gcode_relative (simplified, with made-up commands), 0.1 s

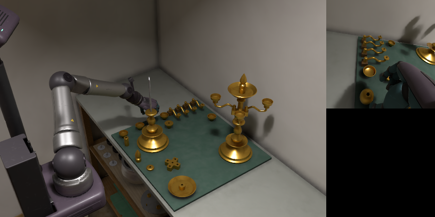R 606 369 98, 15 27 -95, 88 -48 0, 34, tips 15 13 125, 15 80 125, 6 44 75, -10 40 66, -22 39 59. Base. Camera -157 -1001 1258, 42 69 -59, 84 -54 -3

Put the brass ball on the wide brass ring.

G91 G1 X-0.1 Y-0.3 Z-2.0
